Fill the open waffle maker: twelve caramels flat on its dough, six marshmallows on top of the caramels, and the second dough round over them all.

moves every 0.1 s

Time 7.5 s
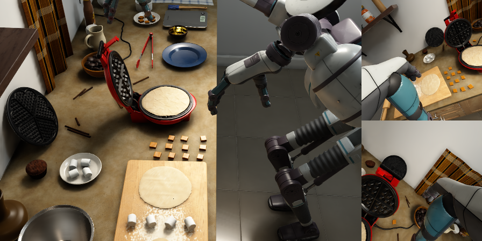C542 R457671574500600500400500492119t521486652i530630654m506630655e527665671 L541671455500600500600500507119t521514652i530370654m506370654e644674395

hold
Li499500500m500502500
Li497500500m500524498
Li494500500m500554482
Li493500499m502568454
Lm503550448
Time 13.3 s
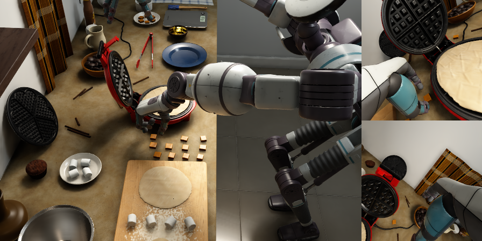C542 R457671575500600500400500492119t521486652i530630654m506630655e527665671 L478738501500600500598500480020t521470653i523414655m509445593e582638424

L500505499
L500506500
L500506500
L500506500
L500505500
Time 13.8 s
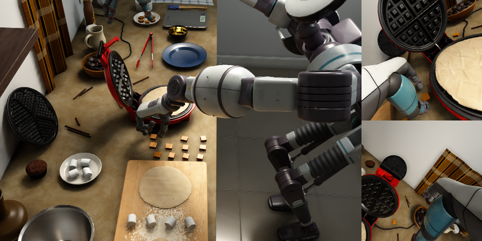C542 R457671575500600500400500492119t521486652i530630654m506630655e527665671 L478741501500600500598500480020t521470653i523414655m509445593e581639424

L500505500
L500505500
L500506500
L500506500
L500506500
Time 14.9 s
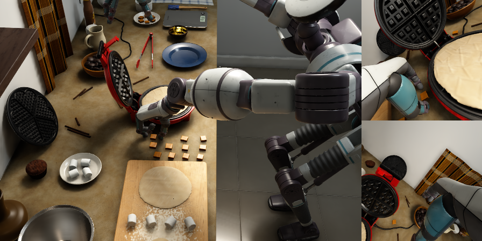C542 R457671575500600500400500492119t521486652i530630654m506630655e527665671 L477743501500600500598500480020t521470653i523414655m509445593e580640424

hold
L500502500
L500505500
L500500500i499500500
hold
hold
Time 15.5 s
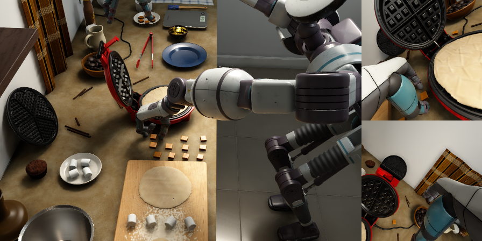C542 R457671575500600500400500492119t521486652i530630654m506630655e527665671 L477743501500600500598500480020t521470653i522414655m509445593e580640424

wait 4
L500502500
L500504500
L500500500
hold
hold
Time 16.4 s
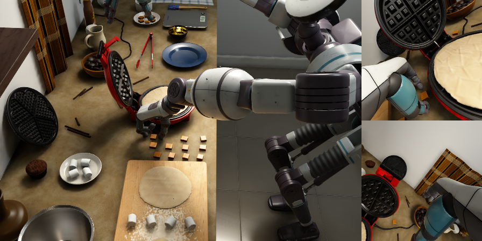C542 R457671575500600500400500492119t521486652i530630654m506630655e527665671 L477743501500600500598500480020t521470653i522414655m509445593e580640424

hold
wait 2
L502501500
L503502501t500498500i500502500
L503502501t501495500i501505500
hold
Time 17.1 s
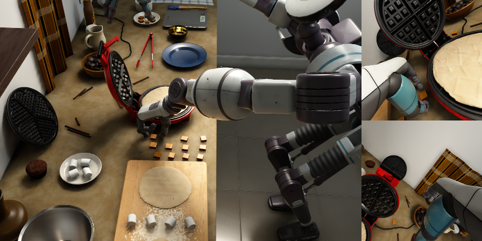C542 R457671575500600500400500492119t521486652i530630654m506630655e527665671 L478743501500600500598500480017t521467653i523415655m509445593e580640424

Lt501496500i501506500
Lt500496500i501506500
Li501506500
Lt500497500i501508499
Lt500497500i501508499
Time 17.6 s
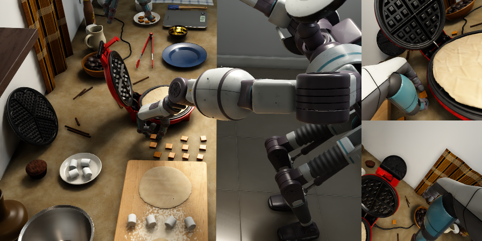C542 R457671575500600500400500492119t521486652i530630654m506630655e527665671 L478743501499600500598501480009t522462653i524422655m509445593e581640424

Lt500496500i501507499
Li501505500
Lt500499500i500502500
Lt500499499i500503499m500500497
Lt500496499i501505498m500501496
hold
Li501505499m500500497
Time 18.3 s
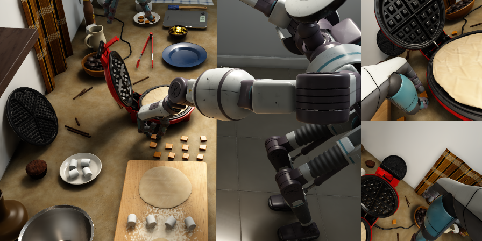C542 R457671575500600500400500492119t521486652i530630654m506630655e527665671 L478743501500600500598500480005t522461653i524425655m509446590e581640424

Lm500500497
hold
hold
L500497499
L500490500
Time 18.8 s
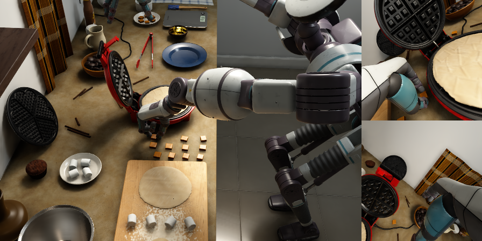C542 R457671575500600500400500492119t521486652i530630654m506630655e527665671 L478743501500600500598500480005t522461653i524425655m509446587e581640424

L500478501
L501468503500498500500
L501460507500496500500
L501457513500495500500e507482509
L502463524500494500500e498490509
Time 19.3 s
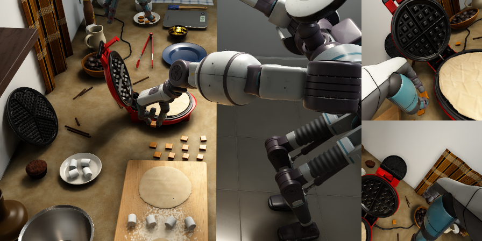C542 R457671574500600500400500492119t521486652i530630654m506630655e527665671 L479727504500600500599500485005t521461653i524425655m509446587e585633426

L502473535500494499500e486499510
L503487543500494499500e476502515
L503495547500494500500e470507516
L504499549500494500500e466512516
L505500548500494500500e464514518
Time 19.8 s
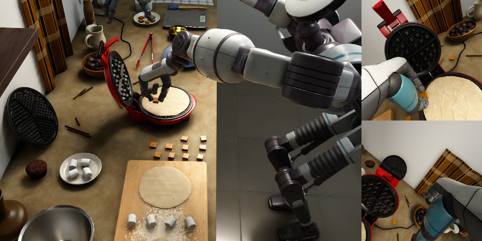C542 R457671575500600500400500492119t521486652i530630654m506630655e527665671 L480719522500600500600500495005t521461653i524425655m509446587e573635433

L504503543500495500500e466516517
L504507536500496500500e468520515
L502511523e478516510
L501512511501499500500e488509506
L501509503e495505502
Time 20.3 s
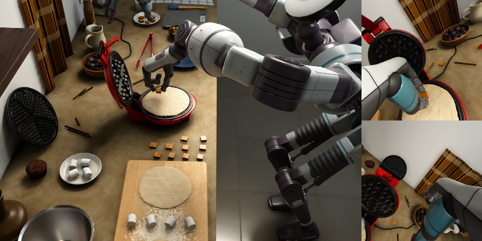C542 R457671575500600500400500492119t521486652i530630654m506630655e527665671 L482723540500600500600500502005t521461653i524425655m509446587e560642440

hold
hold
hold
L500500500500499500500
L501501502500497500500e497502502
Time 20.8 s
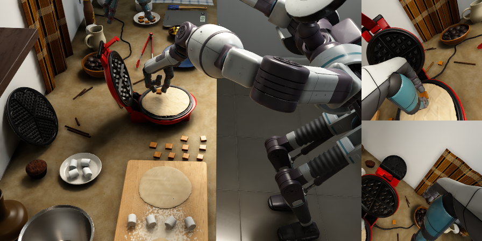C542 R457671575500600500400500492119t521486652i530630654m506630655e527665671 L482724541500600500600500503005t521461653i524425655m509446587e560643440

L501502503500495500500e493506503
L501503502e493509501
L500503501e495510498
L500504500e496509498
L500504500
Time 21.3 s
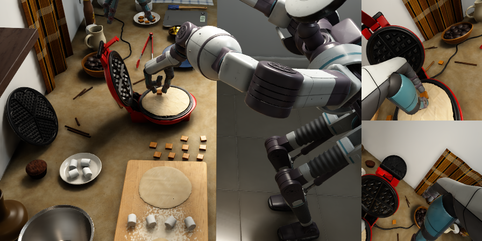C542 R457671575500600500400500492119t521486652i530630654m506630655e527665671 L482725541500600500600500507005t521461653i524425655m509446587e557647440

L501504500
L501504500
L500504500
L500504500
L500504500
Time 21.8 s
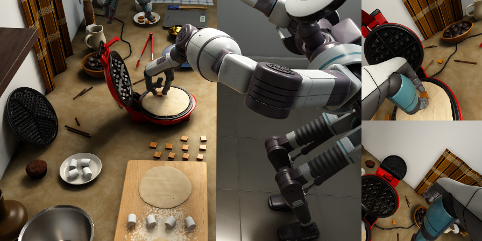C542 R457671575500600500400500492119t521486652i530630654m506630655e527665671 L482727541500600500600500507005t521461653i524425655m509446587e556647440

L500503500
L500504500
L500504500
L500504500
L500500500
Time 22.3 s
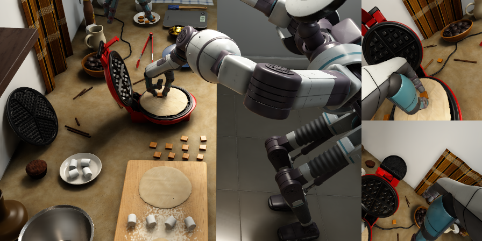C542 R457671575500600500400500492119t521486652i530630654m506630655e527665671 L483729541500600500600500507005t521461653i524425655m509446587e556648440

hold
hold
hold
hold
hold
L499499500500499501500
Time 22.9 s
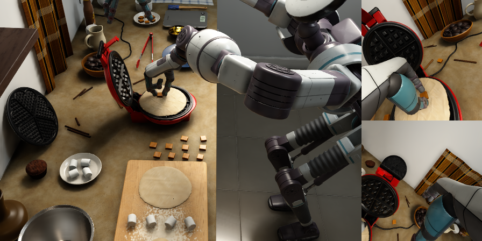C542 R457671575500600500400500492119t521486652i530630654m506630655e527665671 L482728541500600500600500507005t521461653i524425655m509446587e556648440

L498498500
Lt500498499i500501499m500500501
Lt500502500i499497500m500500503
Lt500504500i499494500m500501504
Lt500504500i499494500m500501504
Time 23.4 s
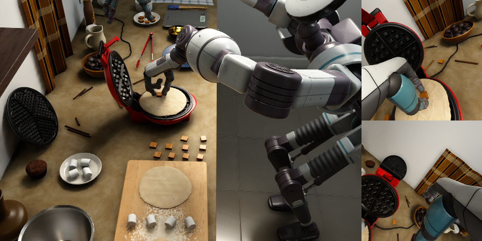C542 R457671575500600500400500492119t521486652i530630654m506630655e527665671 L482728541499600500600501508008t521462653i523423655m509446589e556647440

Lm500500503
hold
Lm499499501
L500499500
L500494500
